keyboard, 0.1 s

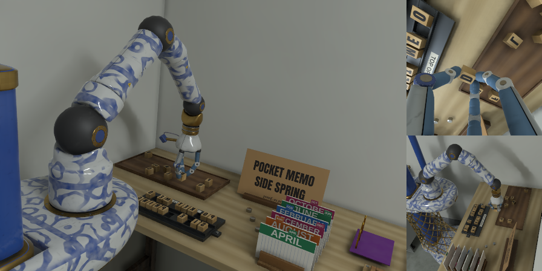R -13 529 1220, -4 100 2, 51 1 86, 21, tips 0 -34 147, 10 5 148, -8 6 147. Base. Camera 611, 3 30 95, 99 -10 0

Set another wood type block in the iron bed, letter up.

> d5 s25 j1 x15
